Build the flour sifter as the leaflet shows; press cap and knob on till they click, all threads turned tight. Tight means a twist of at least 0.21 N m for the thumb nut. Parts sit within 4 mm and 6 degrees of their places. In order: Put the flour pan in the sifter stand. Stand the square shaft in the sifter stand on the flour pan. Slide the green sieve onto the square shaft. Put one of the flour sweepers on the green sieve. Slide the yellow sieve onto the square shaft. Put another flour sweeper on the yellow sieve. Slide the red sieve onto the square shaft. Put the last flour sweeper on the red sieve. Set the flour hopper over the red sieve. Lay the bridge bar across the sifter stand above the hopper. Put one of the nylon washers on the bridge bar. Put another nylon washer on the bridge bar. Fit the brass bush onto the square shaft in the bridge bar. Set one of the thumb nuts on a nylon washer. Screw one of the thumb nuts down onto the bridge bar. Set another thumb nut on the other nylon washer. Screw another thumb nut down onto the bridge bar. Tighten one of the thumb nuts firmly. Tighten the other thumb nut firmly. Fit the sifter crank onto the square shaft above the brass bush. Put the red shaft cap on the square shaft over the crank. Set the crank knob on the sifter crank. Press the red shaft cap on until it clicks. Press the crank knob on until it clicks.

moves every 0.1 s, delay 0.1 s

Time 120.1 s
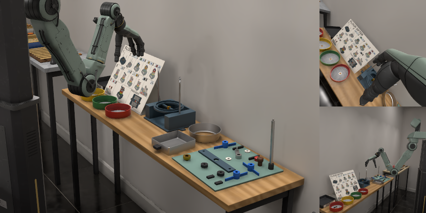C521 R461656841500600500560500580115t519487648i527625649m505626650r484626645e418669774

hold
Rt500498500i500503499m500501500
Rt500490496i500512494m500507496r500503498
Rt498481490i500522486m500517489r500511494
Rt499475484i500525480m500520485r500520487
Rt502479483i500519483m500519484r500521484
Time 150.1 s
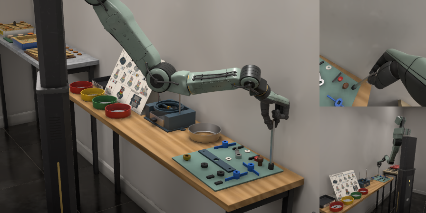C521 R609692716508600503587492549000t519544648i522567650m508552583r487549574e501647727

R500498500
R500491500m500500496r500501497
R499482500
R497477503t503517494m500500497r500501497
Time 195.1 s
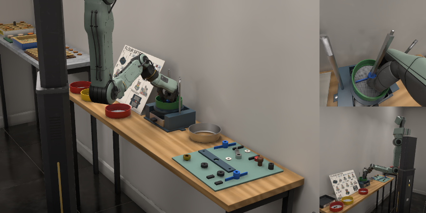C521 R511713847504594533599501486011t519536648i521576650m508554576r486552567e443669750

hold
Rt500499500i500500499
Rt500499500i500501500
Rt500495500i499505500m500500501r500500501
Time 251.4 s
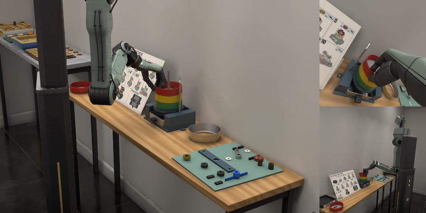C521 R494696846519598507592480533000t520547648i527565650m503560650r484565645e442669746

Rt499500500i500501500m500501500r500502500
Rt499500500m500501500
Rt499497499i500503499m499504499r500504500
Rt499493500i500508500m499511500r500506500
Rt500490499i500512499m500512500r500507500
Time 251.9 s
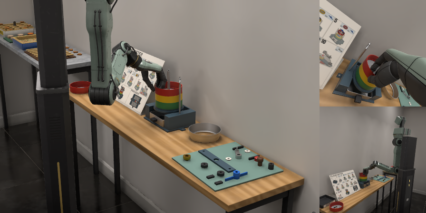C521 R494696846519598507592480533006t519543648i527570649m502565649r484570645e442669746

Rt500494500i500507500r500506501
Rt501499500i500501500m502504500r500503501
Ri500497501r500501500
Rm502500500
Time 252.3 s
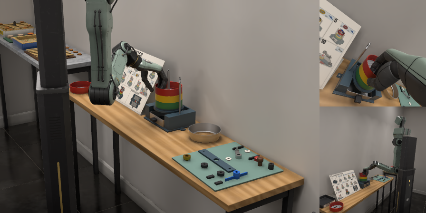C521 R494696846519598507592480533018t519538648i527576650m504574649r483575645e442669746

hold
R500497500
R500489499
R500481499
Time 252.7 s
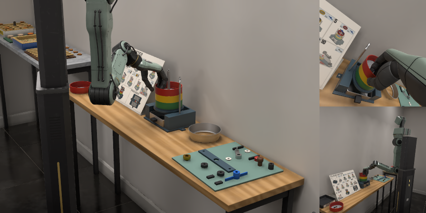C521 R494694846519598507592480533017t520538648i527574650m505574649r484575645e442669746

R500478500
R500478498
R500481494
R500486488
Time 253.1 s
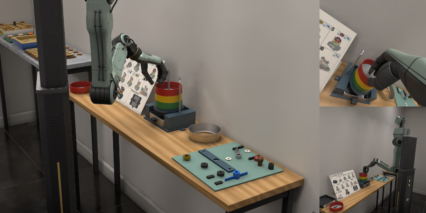C521 R494685845519598507592480533017t520538648i527574650m505574649r484575645e443669748

R499496481
R498505477
R498510478
R498510483
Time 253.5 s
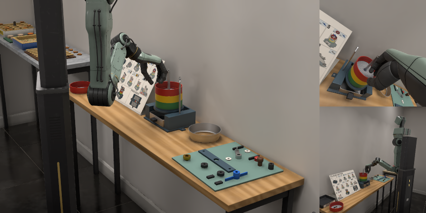C521 R494686836519598507592480533017t520538648i527574650m505574649r484575645e441668739

R499506491
hold
hold
hold
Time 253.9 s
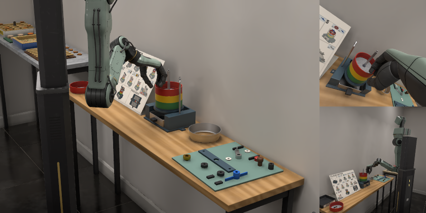C521 R493687833519598507592480533017t520538648i527574650m505574649r484575645e440668736

Rt500497501i500504501m500499499
Rt499485503i498518503m501488490r501492496
Rt499467503i495536502m502479468r502475476
Rt500458499i494542498m503480451r503472454
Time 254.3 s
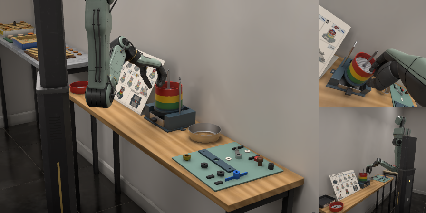C521 R493687833519598507592480533035t519523652i525593653m506561636r485564638e440668736

Rt501464496i495532495m502493459r501485448
Ri497516496m501499478r501498461
Rm500499492r500502482
Rm500500494r500500493
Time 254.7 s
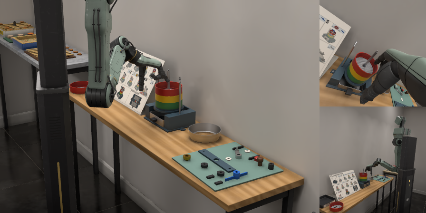C521 R493687833519598507592480533081t520488648i520624649m508552595r486548582e440668736

Rt500504501m500501495
R502490499t500508501i500496501
R505476497500501501500t500510501i500493502
R512468491501503501500t500510500i500491501
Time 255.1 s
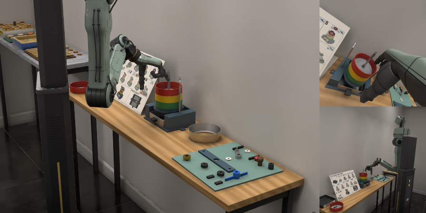C521 R494682833519598507592480533073t520495649i520621650m508553590r486548580e440668738

R521467485501504501500t499510500i499490501
R529473479501506502500t499510500i499490500
R535483473501507502500t500511500i500490500
R539491470502508501500t500511500i500490500
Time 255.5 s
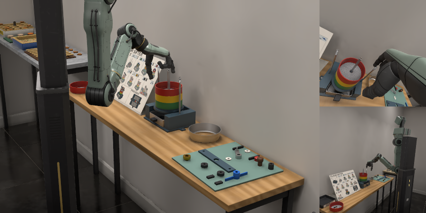C521 R506671824516598507595482525054t519508649i519608650m508553590r486548580e440668743

R539498468502509501500t500510500i500490500
R538503468502509502500t500509500i500490500
R538507467502510502500t500509500i500490500
R537510465503511501500t500508500i500490500
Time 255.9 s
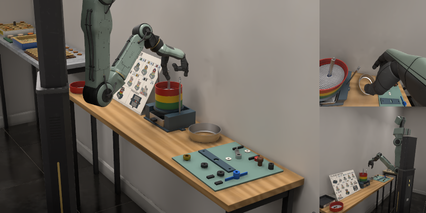C521 R523672810514599509598485511035t519520649i519595650m508553590r486548580e438668744

R536512463503511501500t500499500i500498500
R536515461503512501500t501509498i501489498m500500498r500501498
R536517459504513501500t500500499i500497500m500499500r500501500
R535520456504514501500t500504500i500496500m500500501
